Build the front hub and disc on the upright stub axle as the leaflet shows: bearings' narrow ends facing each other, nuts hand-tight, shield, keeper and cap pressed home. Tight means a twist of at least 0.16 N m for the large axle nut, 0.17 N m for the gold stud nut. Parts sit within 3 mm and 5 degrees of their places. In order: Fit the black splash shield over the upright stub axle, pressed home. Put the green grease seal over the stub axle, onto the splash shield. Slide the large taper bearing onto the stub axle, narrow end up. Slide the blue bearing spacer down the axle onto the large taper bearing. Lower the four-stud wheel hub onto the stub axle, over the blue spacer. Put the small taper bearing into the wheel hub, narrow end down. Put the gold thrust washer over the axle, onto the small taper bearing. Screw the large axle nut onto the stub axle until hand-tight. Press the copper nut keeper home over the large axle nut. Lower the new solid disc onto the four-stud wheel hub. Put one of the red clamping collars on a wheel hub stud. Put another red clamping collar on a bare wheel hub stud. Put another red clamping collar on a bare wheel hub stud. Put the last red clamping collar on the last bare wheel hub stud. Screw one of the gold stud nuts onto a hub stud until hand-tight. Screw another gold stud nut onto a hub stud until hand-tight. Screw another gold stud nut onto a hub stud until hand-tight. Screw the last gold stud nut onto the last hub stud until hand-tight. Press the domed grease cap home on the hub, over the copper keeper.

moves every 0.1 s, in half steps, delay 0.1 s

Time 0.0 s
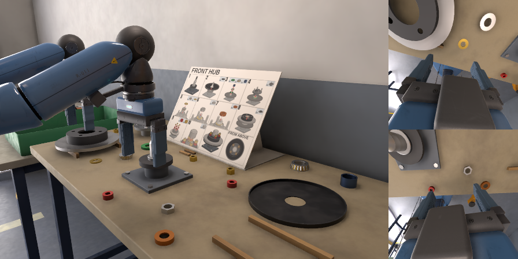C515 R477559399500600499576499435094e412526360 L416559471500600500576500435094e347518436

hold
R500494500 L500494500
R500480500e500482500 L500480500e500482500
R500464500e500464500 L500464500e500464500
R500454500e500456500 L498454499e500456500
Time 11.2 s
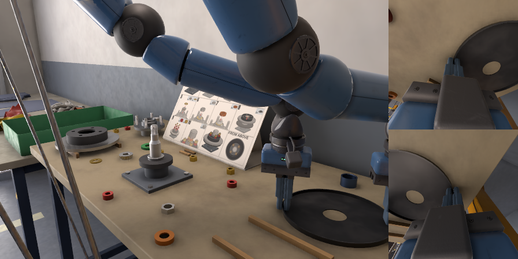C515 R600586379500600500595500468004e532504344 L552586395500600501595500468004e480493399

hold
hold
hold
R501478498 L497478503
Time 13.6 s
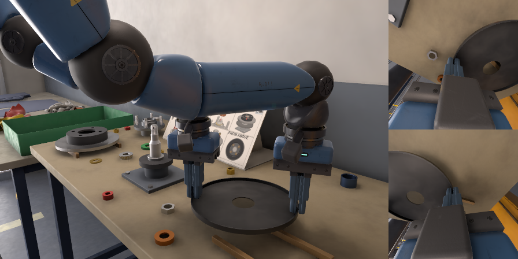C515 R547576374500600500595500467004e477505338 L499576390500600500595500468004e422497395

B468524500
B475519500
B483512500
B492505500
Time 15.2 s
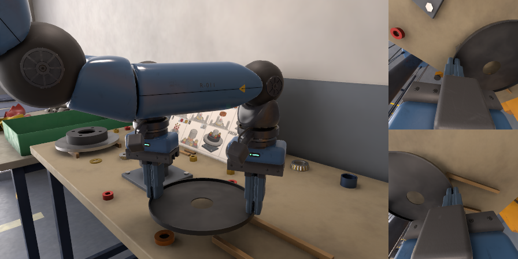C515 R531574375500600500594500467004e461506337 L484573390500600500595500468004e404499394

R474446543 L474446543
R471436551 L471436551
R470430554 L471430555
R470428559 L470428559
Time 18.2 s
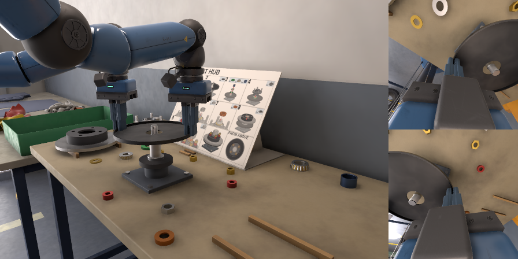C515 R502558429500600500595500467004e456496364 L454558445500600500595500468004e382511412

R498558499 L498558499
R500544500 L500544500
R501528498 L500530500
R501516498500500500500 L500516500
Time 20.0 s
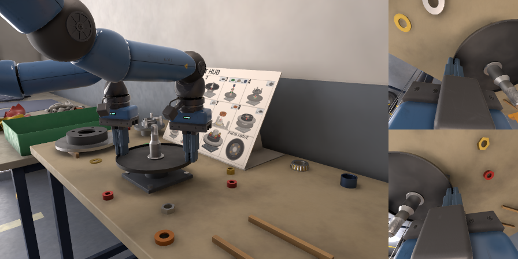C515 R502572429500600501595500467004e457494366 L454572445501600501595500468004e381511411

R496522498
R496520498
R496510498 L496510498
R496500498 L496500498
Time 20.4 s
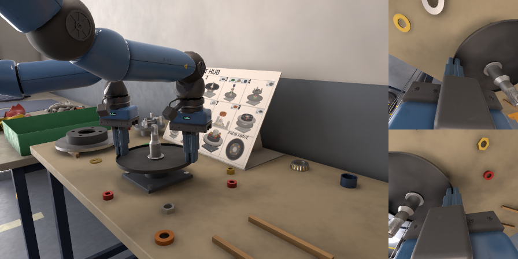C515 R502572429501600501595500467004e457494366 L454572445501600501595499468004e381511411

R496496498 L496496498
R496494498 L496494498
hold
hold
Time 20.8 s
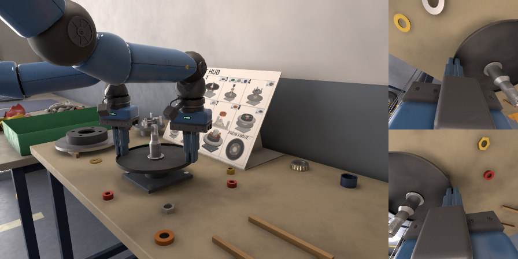C515 R502572429500600500595500467004e457495365 L454572445500600501595500468004e381511411

R496496498500500500514 L496496498500500500514
hold
R496498498 L496498498
R496500498
hold
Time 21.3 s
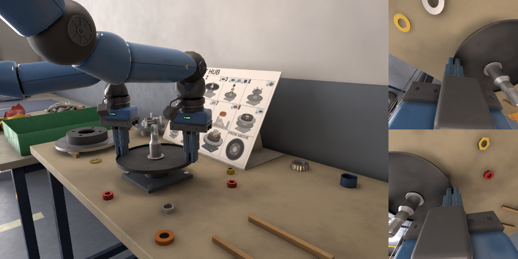C515 R502572429500600500595500468017e457495365 L454572445500600500595500468014e380511411

L500500500
hold
hold
hold
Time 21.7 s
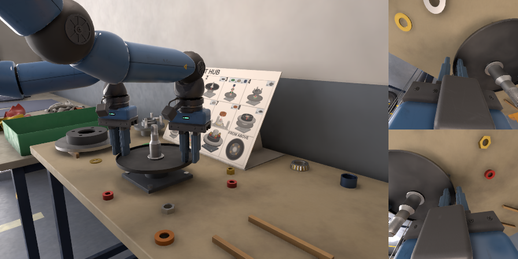C515 R501572429500600500595500468018e457495365 L453572444500600500595500468018e380511411

hold
hold
R503474484500506500500 L500480500
R509454465503514499500 L500464500
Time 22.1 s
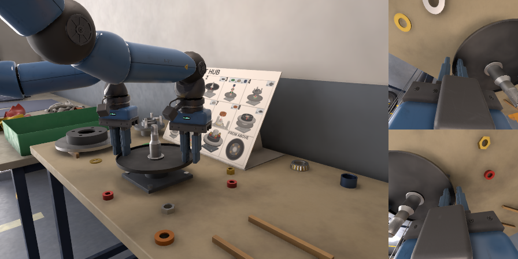C515 R501571429500600500594500467018e456496364 L454571445500600500595500468018e381511411

R515456437503522499500 L500474500
R521466413503528499500
R523472403505532498500
R523474403503534497500
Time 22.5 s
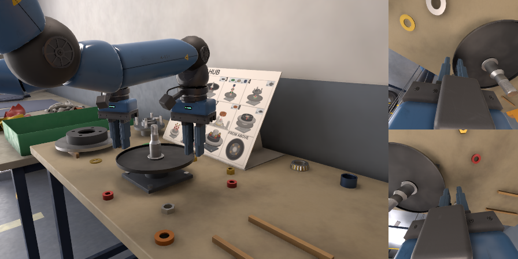C515 R505562414501600503587500450018e452506349 L454567445500600500595500468018e381511411

R523474403503532497500
R525472404503532497500
R526472402503534497500
R526472402502534496500
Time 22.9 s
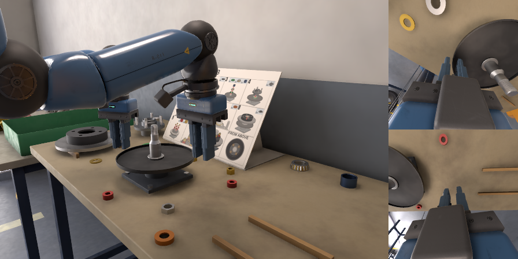C515 R510557395504600506574501433018e448510339 L454567445500600500595500468018e381511411

R524474401502532496500
R524474401502532496500
R526472402502532496500
R525472404502532496500
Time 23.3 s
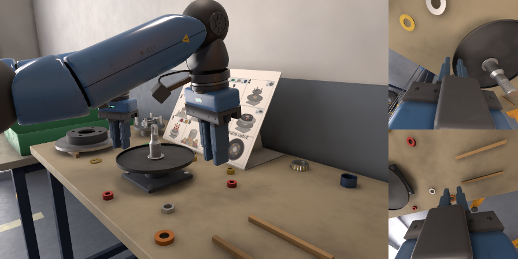C515 R516551374509599507555501416018e444513330 L454567445500600500595500468018e381511411

R524472406500532496500
R522474411500530496500
R517480427500522496500
R513484445499512497500
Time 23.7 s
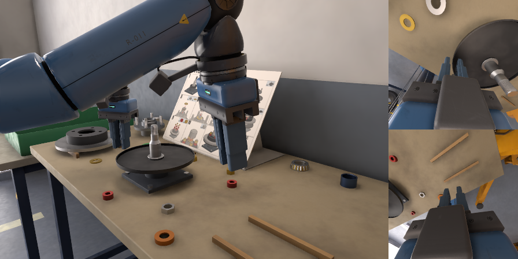C515 R521544351514599506531501405018e442515323 L454567445500600500595500468018e381511411

R509490469498506499500
hold
hold
R499500502500500500500
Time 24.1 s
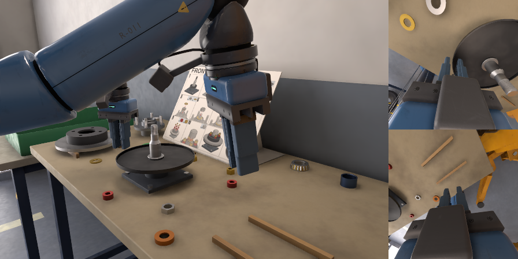C515 R523542345515599505528500404018e443514322 L454567445500600501595500468018e381511411

hold
B502499502
B507496507
L500500500 B512493512
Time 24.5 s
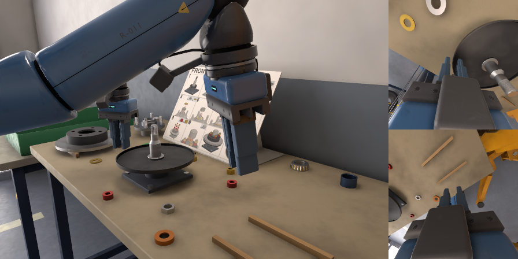C515 R523542346515599505528500404018e443514323 L454567445500600501595500468018e381511411

B517491516
B522489520
B526486524
B529484527
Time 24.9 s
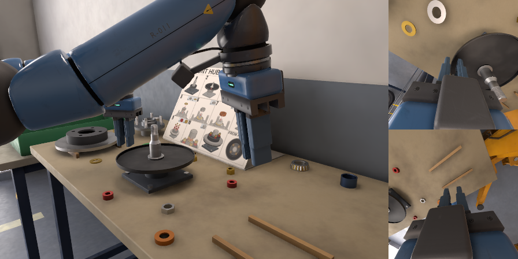C515 R532542357515599506533500406018e456514330 L457567452500600501596500474018e387511414

B532483529
B534483531
B535482533
B536482534
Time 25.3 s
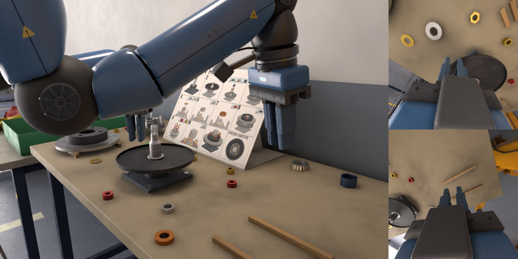C515 R544543373514599507541500409018e468514339 L462567462500600501598500481018e394511419

B535482533
B534482532
B533482531
B531484529
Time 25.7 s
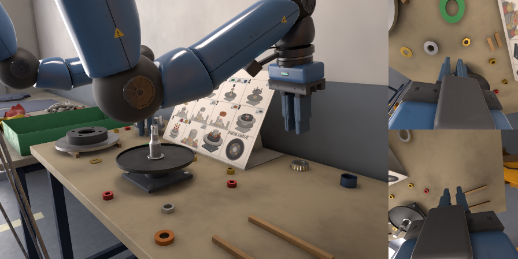C515 R559543398513599508551500414018e489514358 L467567477500600500600500493018e406511427

B527486526
B524487522
B520489519
B515492514
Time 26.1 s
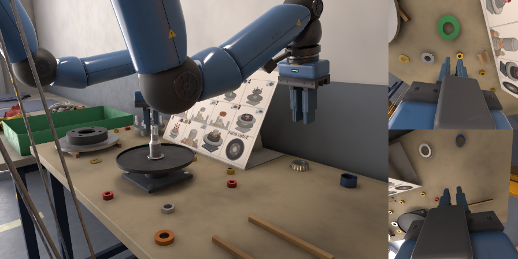C515 R567543416512599509557500418018e500514369 L470567487500600500600500500018e412511432

B510495509
B505497505
hold
hold
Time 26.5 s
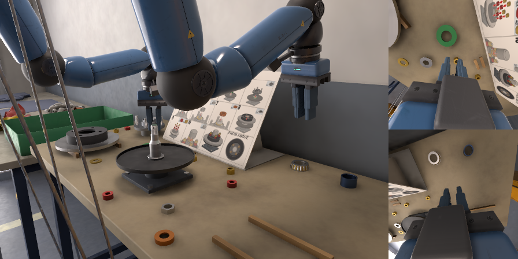C515 R570543422512599509559500419018e502514372 L470567491500600500600500503018e413511434

hold
hold
hold
L499504504501500501540
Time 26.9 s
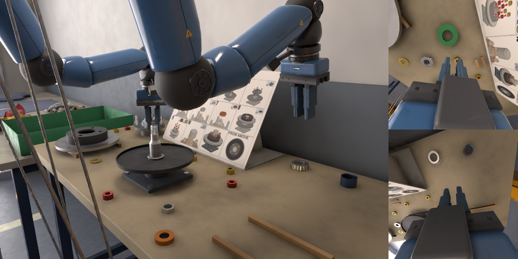C515 R569542421512599510559500419018e502514372 L470567490500600501600500503018e413511433

L492518517510504501540
L482534533520510500540
L478540540524512498540
L478540543524510498540
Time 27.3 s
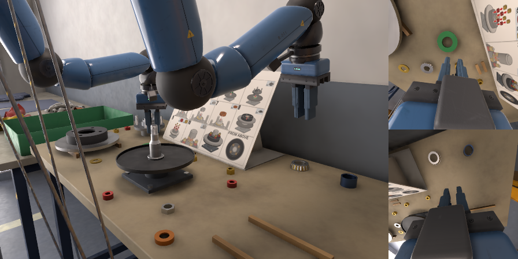C515 R569543421512599510559500419018e502514372 L468571494500600508600500499018e412512432

L484534534517506500540
L489526523508504500531
L495514511504502499500
hold
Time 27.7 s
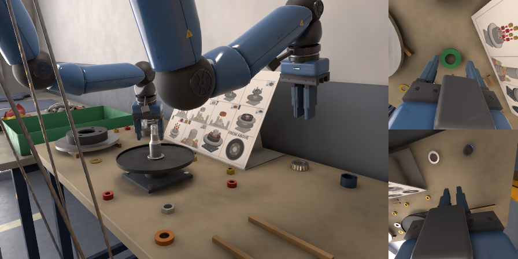C515 R569542421512599510559500419018e502514372 L464579501501598520600500494075e409512431

hold
L499498499
hold
hold
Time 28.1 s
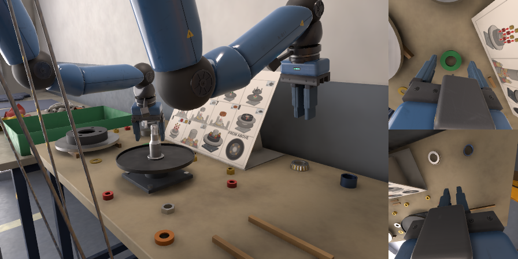C515 R569543421512599510559500419018e502514372 L464579502502598521600500494077e409513431

hold
L497516503
L494530503
L494528503
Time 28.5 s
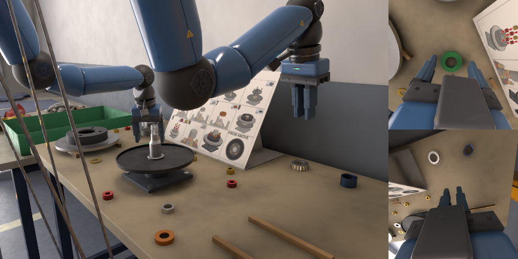C515 R569543421512599510559500419018e502514372 L463583502501598521600500494077e409512432

L496520501
L497512500
hold
L500500500
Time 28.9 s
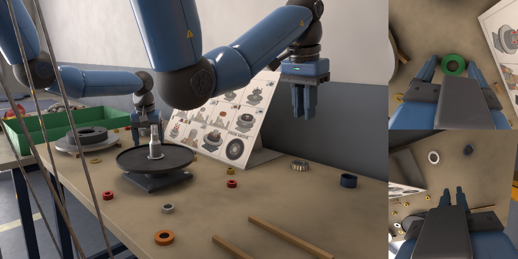C515 R569543421512599510559500419018e502514372 L463585503502598521600500494077e409512432

L500500500499500501460
L500500500499500501460
L500500500500500500460
hold
L500500500500500500460
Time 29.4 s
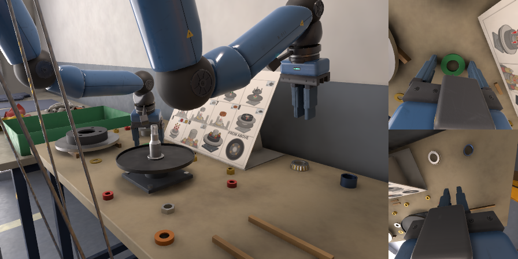C515 R569543421512599510559500419018e502514372 L463585503501598520600500494073e410512432

L500500500500500500460
L500500500500500500490
L500500500500500500490
L500500500500500500490
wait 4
L500474497
L503448489
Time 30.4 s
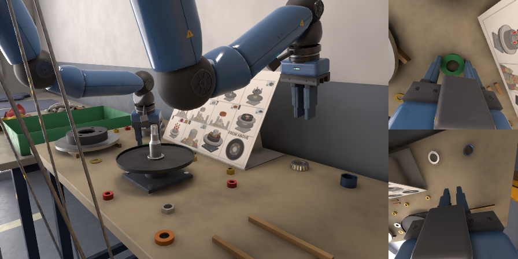C515 R569543421512599510559500419018e502514372 L463585503501598520600500494057e410512432

L509436459
L516434429
L518434415
L520436411
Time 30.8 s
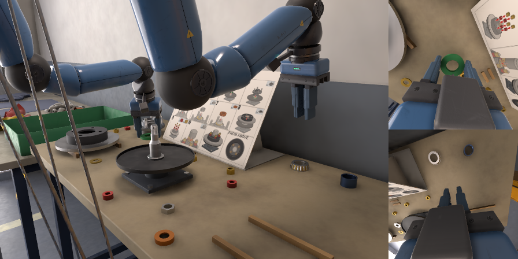C515 R569543422512599509559500419018e502514372 L465571492501598521600500494057e405515424

L523438411
L521440412
L521440412
L523440411
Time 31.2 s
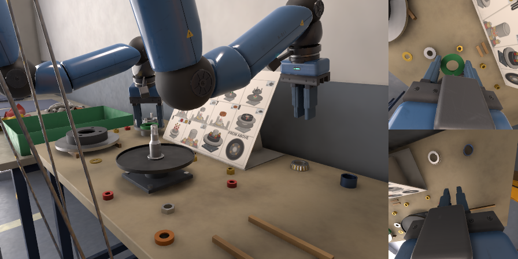C515 R569543421512599510559500419018e502514372 L470557472501598521600500494057e403516418

L523448405
L522458402
L521476406
L518492415
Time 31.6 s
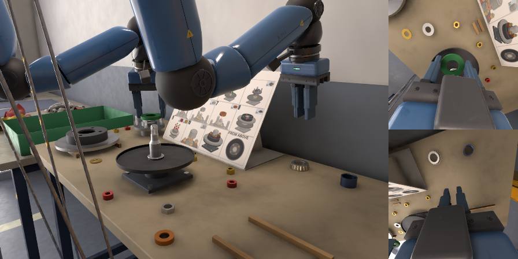C515 R569543421512599510559500419018e502514372 L475546452501598521600500494057e403516414

L516502435
L511504455
L505504477
hold
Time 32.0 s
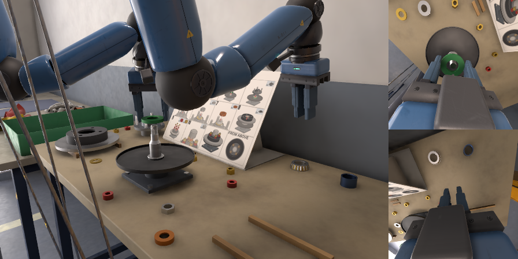C515 R569543421512599510559500419018e502514372 L478547439501598521600500494057e403516413

hold
hold
L500510500
L501524499
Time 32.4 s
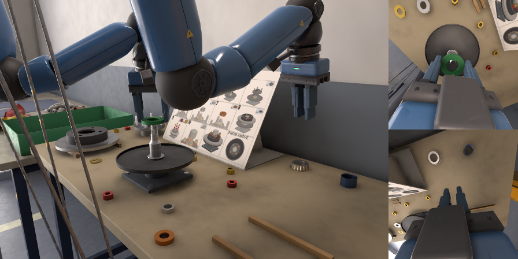C515 R569543421512599510559500419018e502514372 L478548439501598520600500494057e403516413

L499542499
L500554500
L500548500
L499532499
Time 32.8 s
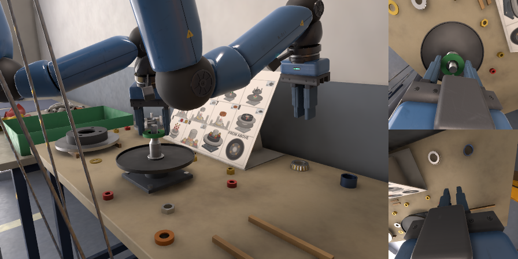C515 R569543421512599510559500419018e502514372 L478557439501598520600501494057e401516412

L499520499
L500516500
L500520500
L499528499
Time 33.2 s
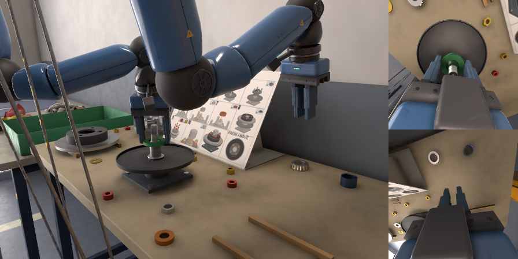C515 R569543421512599510559500419018e502514372 L478562439501598521600500494057e400517412

L499528499
L499528499
L499524499
L499516499
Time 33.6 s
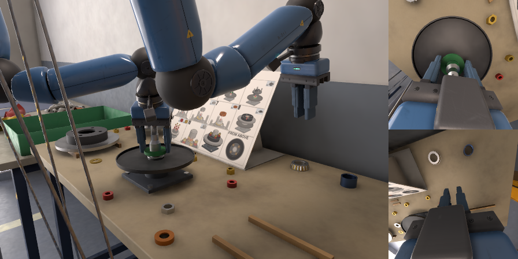C515 R569543421512599510559500419018e502514372 L478569439501598520600500494057e399517412

L499508499
hold
hold
L499500499500500500511
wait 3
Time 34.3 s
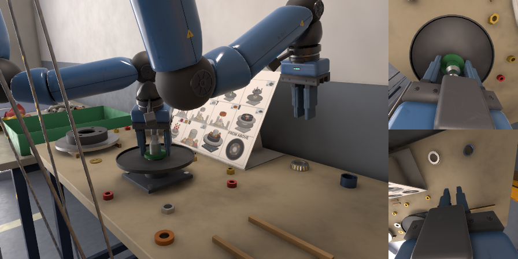C515 R569543421512599510559500419018e502514372 L478570439501598520600500494058e399517412

hold
hold
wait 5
L501500501
hold
